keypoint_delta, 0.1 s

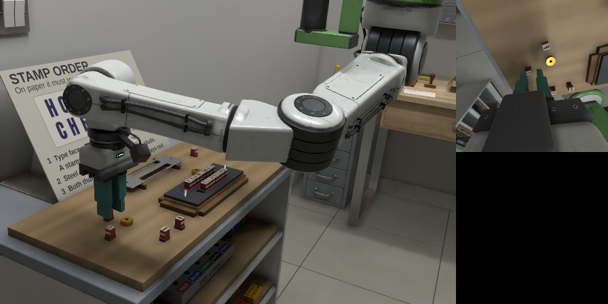R -183 410 764, 0 100 1, 53 -1 85, 21. Base. Camera 487, 2 35 93, 100 -7 0

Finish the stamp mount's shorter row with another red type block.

R494503494500500497495501500 B500500500
